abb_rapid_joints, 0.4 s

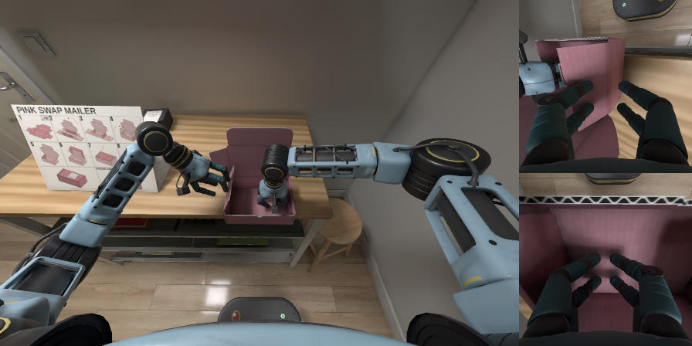R joints 85 24 -103 100 77 -76 -11, 444 -44 20, 10 -1 -99, 0 100 -1, 12, tips 19 -14 132, 19 14 131, -19 14 131, -19 -14 131. L joints 33 38 -26 114 75 -98 -44, 441 123 113, 4 -50 -87, 4 87 -49, 33, tips 19 25 131, 19 -24 131, -19 -25 131, -19 26 131. Torso joints 712. Base. Head 0 50. Camera 128 0 548, 64 0 -77, 0 -100 0
T_ROB_R: MoveAbsJ [85.4,24.1,-102.6,100.3,77.1,-76.1,-11.2], vmax, fine, tool0;
T_ROB_R: g_MoveTo 11.5;
T_ROB_R: Set_thumb [18.7,-14.0,131.7];
T_ROB_R: Set_index [18.6,13.7,131.2];
T_ROB_R: Set_middle [-18.6,14.1,131.2];
T_ROB_R: Set_ring [-18.6,-14.1,131.0];
T_ROB_L: MoveAbsJ [32.9,37.6,-26.3,113.7,74.9,-97.6,-43.9], vmax, fine, tool0;
T_ROB_L: g_MoveTo 33.4;
T_ROB_L: Set_thumb [18.6,25.2,130.9];
T_ROB_L: Set_index [18.6,-24.4,130.9];
T_ROB_L: Set_middle [-18.6,-25.1,130.8];
T_ROB_L: Set_ring [-18.6,25.6,131.1];
Set_torso [711.9];
Set_base [0.0,0.0,0.0];
Set_head [-0.1,49.9];

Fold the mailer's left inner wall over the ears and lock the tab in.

T_ROB_R: MoveAbsJ [84.4,23.9,-103.5,100.4,75.3,-74.5,-9.7], vmax, fine, tool0;
T_ROB_R: g_MoveTo 20.4;
T_ROB_R: Set_thumb [19.2,-12.0,131.1];
T_ROB_R: Set_index [18.6,24.0,134.5];
T_ROB_R: Set_middle [-18.6,14.5,131.3];
T_ROB_R: Set_ring [-18.6,-14.1,131.2];
T_ROB_L: MoveAbsJ [35.3,34.9,-33.6,113.1,68.0,-97.7,-40.5], vmax, fine, tool0;
T_ROB_L: g_MoveTo 35.6;
T_ROB_L: Set_index [18.6,-26.8,131.3];
T_ROB_L: Set_middle [-18.6,-25.2,131.0];
T_ROB_L: Set_ring [-18.6,25.9,131.1];
Set_torso [710.7];
